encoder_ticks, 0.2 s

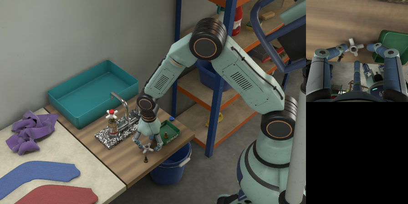R joints 3 32 113 2 28 144, 432 -23 37, 0 1 -100, -85 -52 0, 56, tips 0 -35 147, 31 18 146, -31 18 147. Torso joints 271. Base. Camera 181 983 1226, 17 -72 -68, -97 -23 0
2083,2409,3333,2070,2361,3683,56,0,-35,147,31,18,146,-31,18,147,271,0,0,2048

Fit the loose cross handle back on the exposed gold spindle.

2084,2433,3331,2072,2338,3680,56,0,-35,147,32,18,146,-31,18,147,271,0,0,2048
